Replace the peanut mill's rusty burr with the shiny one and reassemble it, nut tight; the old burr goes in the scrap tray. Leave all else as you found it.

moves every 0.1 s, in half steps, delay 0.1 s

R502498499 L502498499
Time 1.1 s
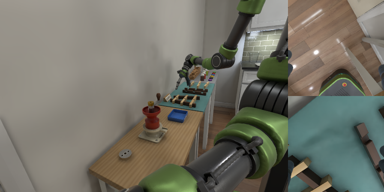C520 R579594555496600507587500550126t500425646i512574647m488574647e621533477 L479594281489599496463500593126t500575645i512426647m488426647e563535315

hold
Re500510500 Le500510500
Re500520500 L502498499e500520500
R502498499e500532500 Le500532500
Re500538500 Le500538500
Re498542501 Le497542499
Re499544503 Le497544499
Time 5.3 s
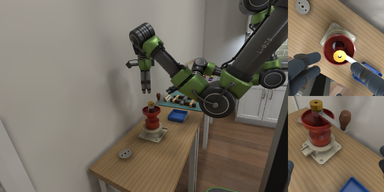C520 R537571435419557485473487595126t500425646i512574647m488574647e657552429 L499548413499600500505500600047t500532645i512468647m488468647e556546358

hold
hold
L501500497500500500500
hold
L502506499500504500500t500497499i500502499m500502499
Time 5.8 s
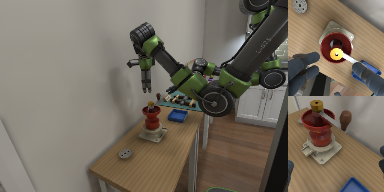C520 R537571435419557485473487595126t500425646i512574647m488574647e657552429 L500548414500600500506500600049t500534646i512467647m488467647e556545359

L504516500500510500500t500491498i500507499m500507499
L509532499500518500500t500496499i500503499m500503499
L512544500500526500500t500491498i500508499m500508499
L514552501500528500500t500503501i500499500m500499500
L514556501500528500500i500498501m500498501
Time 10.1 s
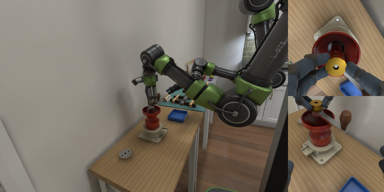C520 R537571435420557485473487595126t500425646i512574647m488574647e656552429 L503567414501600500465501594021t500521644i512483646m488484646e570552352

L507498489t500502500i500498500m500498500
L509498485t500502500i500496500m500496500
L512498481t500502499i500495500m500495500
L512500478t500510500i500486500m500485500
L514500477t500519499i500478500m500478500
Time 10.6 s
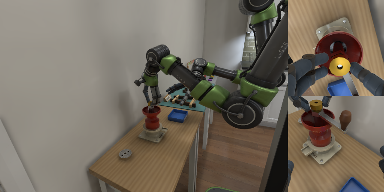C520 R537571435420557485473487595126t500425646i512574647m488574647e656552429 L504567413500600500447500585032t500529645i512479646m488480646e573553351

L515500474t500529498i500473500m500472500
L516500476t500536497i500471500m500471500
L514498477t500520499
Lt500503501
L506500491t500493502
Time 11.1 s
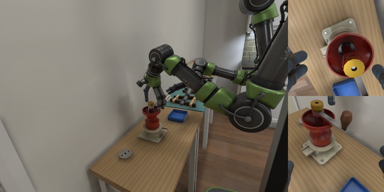C520 R537571435420557485473487595126t500425646i512574647m488574647e656552429 L507567408500600500447500585105t500567644i512445647m488446647e576554348

hold
hold
hold
L494498483
L489498467
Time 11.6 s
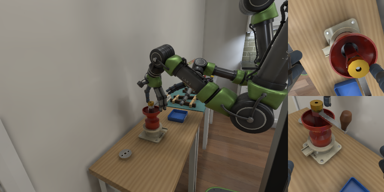C520 R537571435420557485473487595126t500425646i512574647m488574647e656552429 L507567407500600500447500585102t500561645i512441647m488442646e577554347

L493498455
L507498454
L521500459
L533500466t500495501
L544500480t500492502
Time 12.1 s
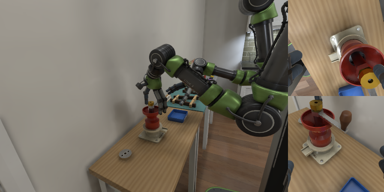C520 R537571435420557485473487595126t500425646i512574647m488574647e656552429 L506567399499600500447499585108t500567644i512441647m488442646e579555344

L552500496t500490502
L553500517t500491502
L547502534
L526500545
L504500545t500502499
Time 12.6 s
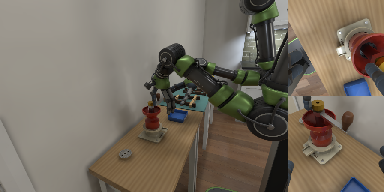C520 R538571435419557485473487595126t500425646i512574647m488574647e657552429 L516567400500600500447500585094t500553647i512441647m488442646e584556342

L485500540t500505499
L471498530t500508498
L460498515t500511498
L453498501t500513498
L453498482t500510498
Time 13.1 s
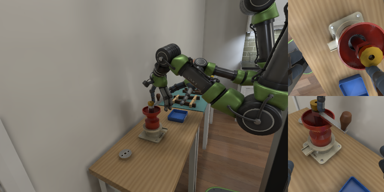C520 R538571435419557485473487595126t500425646i512574647m488574647e656552429 L512567407500600500449500586100t500558645i512441647m488442646e580555345

L464500468t500504499
L482500459t500501500
L500498458t500499501
L519498462t500498501
L531498469t500496502
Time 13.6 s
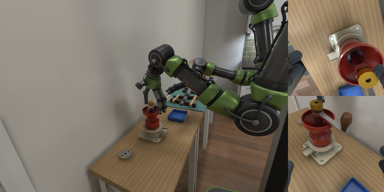C520 R537571435420557485472487595126t500425646i512574647m488574647e656552429 L506567400500600500447500585109t500567644i512441647m488442646e578554345

L541498482t500492502
L550498497t500489503
L553498517t500488502
L550500535t500491501
L532502548t500498500
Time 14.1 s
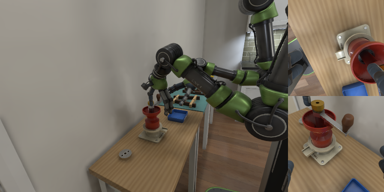C520 R537571434420557485472487595126t500425646i512574647m488574647e656552429 L513567397500600501445499583097t500556646i512441647m488442646e584555341

L507500550t500502500
L485500540t500504500
L470500531t500506499
L460500515t500509499
L455500500t500510498
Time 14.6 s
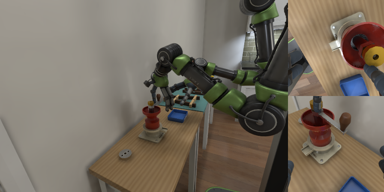C520 R538571435419557485473487595126t500425646i512574647m488574647e656552429 L514567407500600500448500586094t500553647i512441647m488442646e582555344

L455500481t500508499
L466498467
L482498459
L502498457t500498500
L518498461t500497500
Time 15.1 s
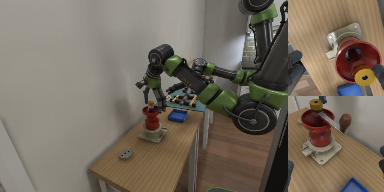C520 R537571435420557485472487595126t500425646i512574647m488574647e656552429 L506567402500600500447500585107t500566645i512441647m488442646e577554346

L531498469t500495501
L541498482t500491502
L550498497t500489502
L553498517t500489502
L550500535t500493501
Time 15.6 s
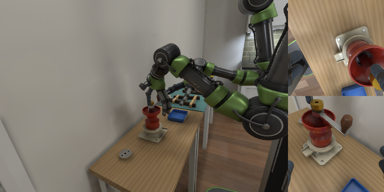C520 R537571434420558485472487595126t500425646i512574647m488574647e656552429 L510567396499600500444499583100t500559645i512441647m488442646e583555342

L528500546
L505500546t500502500
L484500538t500504500
L471500530t500507500
L462500514t500509499
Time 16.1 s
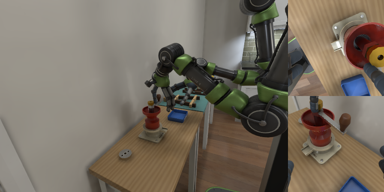C520 R538571435419557485473487595126t500425646i512574647m488574647e656552429 L515567405500600500448500585093t500552647i512441647m488442646e583555344

L453500501t500510499
L455500481t500507498
L464498468
L484498458
L500498458t500498500
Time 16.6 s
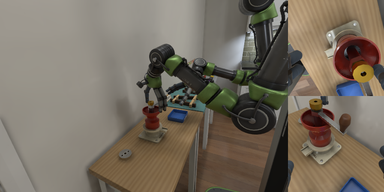C520 R537571435420557485473487595126t500425646i512574647m488574647e656552429 L506567404500600500448500585106t500565644i512441647m488442646e577554346

L518498461t500497501
L531498469t500495502
L542498481t500492502
L550500497t500489502
L553500517t500490502
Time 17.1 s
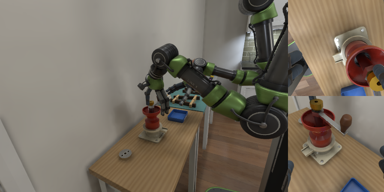C520 R537571434420557485472487595126t500425646i512574647m488574647e656552429 L509567396499600500445499583105t500563645i512441647m488442646e581555343

L547500534
L526498545
L505500546t500502500
L485500540t500505499
L471500530t500508499
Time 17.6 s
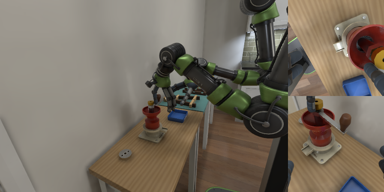C520 R538571435419557485473487595126t500425646i512574647m488574647e656552429 L516567404500600500447500585093t500552647i512441647m488442646e584555343

L460498515t500510498
L454498502t500511498
L464498494t500507498
L480500491
hold
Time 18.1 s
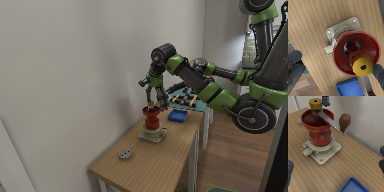C520 R537571435420557485473487595126t500425646i512574647m488574647e656552429 L508567406500600500448500585105t500563645i512441647m488442646e578554347

Lt500497501
L504498500
Lt500495502
hold
L498498492t500495501
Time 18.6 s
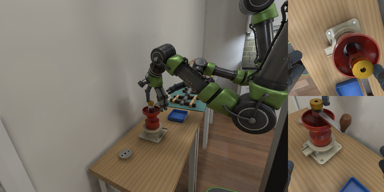C520 R537571435419557485473487595126t500425646i512574647m488574647e656552429 L508567406500600500447500585104t500563645i512441647m488442646e578554347

L490500480t500495501
L487500468t500494501
L493500458
L508500455t500493501
L524500459t500492501
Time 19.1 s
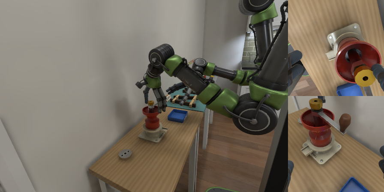C520 R537571435420557485473487595126t500425646i512574647m488574647e656552429 L506567402500600500447500585105t500564645i512441647m488442646e577554346

L539498471t500491501
L551498487t500490502
L552498508
L545500527
L526500535t500503499
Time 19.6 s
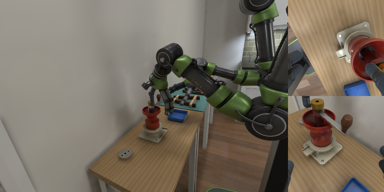C520 R538571434419557485473487595126t500425646i512574647m488574647e657552429 L513567397500600500446500584095t500554647i512441647m488442646e584555341

L511500540t500506499
L493500537t500508499
L478498533t500510498
L465498524t500512498
L455498511t500512498
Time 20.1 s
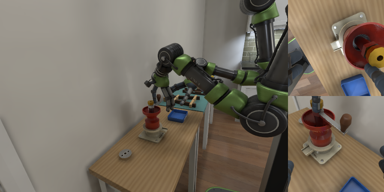C520 R538571435419557485473487595126t500425646i512574647m488574647e656552429 L515567405500600500448500586096t500554646i512441647m488442646e582555344

L453498492t500510498
L459500476
L477498463t500499500
L494498459t500495501
L511498460
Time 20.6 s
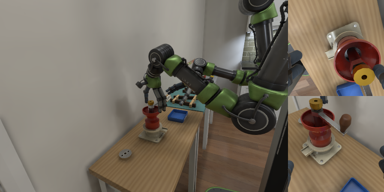C520 R537571435420557485472487595126t500425646i512574647m488574647e656552429 L506567403500600500447500585107t500566644i512441647m488442646e577554346

L523500465t500494501
L536500475t500492502
L547498488t500490502
L553498505t500490502
L551500525t500493501
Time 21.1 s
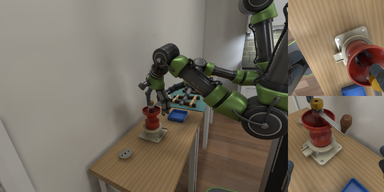C520 R537571434420557485472487595126t500425646i512574647m488574647e656552429 L509567396499600500445499583100t500559645i512441647m488442646e582555342

L537500541t500499501
L514500545t500502500
L493500542t500504500
L476500534t500507499
L466500521t500508499
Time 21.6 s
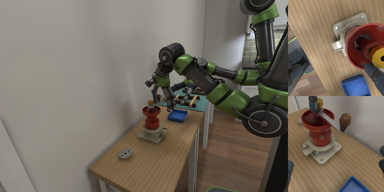C520 R538571435419557485473487595126t500425646i512574647m488574647e656552429 L515567405500600500448500585095t500553647i512441647m488442646e583555343

L458498507t500508499
L459500490t500504499
L465498474
L480498463t500499500
L494498459t500498500
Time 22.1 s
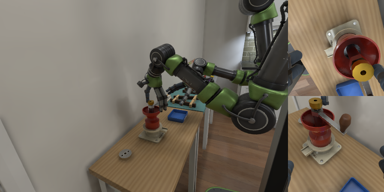C520 R537571435420557485473487595126t500425646i512574647m488574647e656552429 L507567405500600500448500585105t500564645i512441647m488442646e577554346

L508498460t500496500
L525500464t500495501
L536500475t500494501
L548500489t500494501
L548500510t500496501
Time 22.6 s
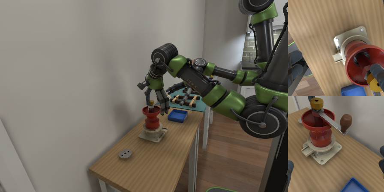C520 R537571434420557485472487595126t500425646i512574647m488574647e656552429 L509567397500600500446500584101t500559645i512441647m488442646e581555343

L543500528
L533498534t500502500
L527500535t500504500
L518500536t500506499
L509500537t500505499
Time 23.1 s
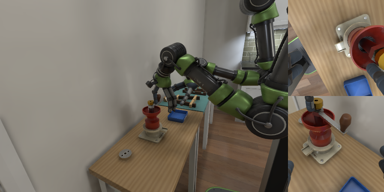C520 R538571435419557485473487595126t500425646i512574647m488574647e656552429 L517567402500600500447500585099t500557646i512441647m488442646e584556342

L496498535t500502499
L484498531t500501500
L475498527500504500500t500491500i500509500m500509500
L467496523500514500500t500487500i500512500m500512500
L467498518500522500500t500488500i500512500m500512500
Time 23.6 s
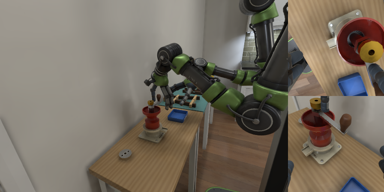C520 R537571435419557485473487595126t500425646i512574647m488574647e656552429 L514567409500600500448500586094t500556645i512445647m488445646e581555346

L466496517501526502500t500488500i500512500m500512500
L467498516501526502500t500488500i500512500m500512500
L467496515501526502500t500488500i500512500m500512500
L469496514500526500500t500493500i500507500m500507500
L472496512500524500500t500491498i500507499m500507499
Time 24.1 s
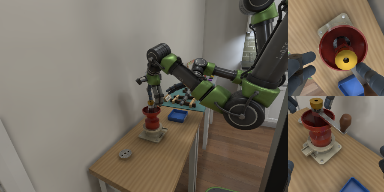C520 R537571435420557485473487595126t500425646i512574647m488574647e656552429 L506566413500600500465500594058t500538645i512463647m488463646e573553350

L480496510500518500500t500497500i500503500m500503500
L490498504t500492499i500506499m500506499
Lt500481495i500516497m500516497
Lt500496500i500503500m500503500
Lt500505501i500498501m500498501
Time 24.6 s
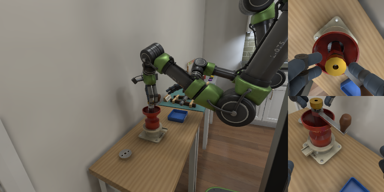C520 R537571435420557485473487595126t500425646i512574647m488574647e656552429 L503566415500600500475500597031t500523643i512474645m488475645e569551353

Lt500511503
hold
Lt500502501
L500500500
Lt500496500i500504500m500504500
Lt500495500i500505500
